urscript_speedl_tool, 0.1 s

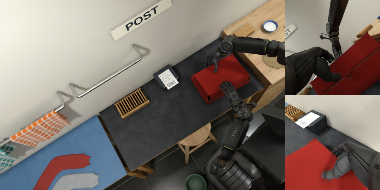R 131 1416 669, -10 76 -65, -67 43 60, 63, tips 14 2 104, 18 78 105, 3 77 105, -10 73 102, -23 73 92. L 208 1384 527, -23 78 58, 29 62 -73, 43, tips 13 -12 104, 18 -67 105, 4 -68 106, -10 -68 102, -23 -69 92. Base. Camera 1502, -18 92 35, 98 19 0

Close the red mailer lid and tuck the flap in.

speedl(in_tool([0.000, 0.000, 0.000, 0.00, 0.00, 0.00]), a=5) # right
rq_move(66) # right
set_thumb([0.000, 0.000, 0.000]) # right
set_index([0.000, 0.000, 0.000]) # right
set_middle([0.000, 0.000, 0.000]) # right
set_ring([0.000, 0.000, 0.000]) # right
set_little([0.000, 0.000, 0.000]) # right
speedl(in_tool([0.003, 0.020, 0.009, 0.00, 0.00, 0.00]), a=5) # left
rq_move(117) # left
set_thumb([0.000, 0.000, 0.000]) # left
set_index([0.000, 0.000, 0.000]) # left
set_middle([0.000, 0.000, 0.000]) # left
set_ring([0.000, 0.000, 0.000]) # left
set_little([0.000, 0.000, 0.000]) # left
set_base([0.000, 0.000, 0.00])
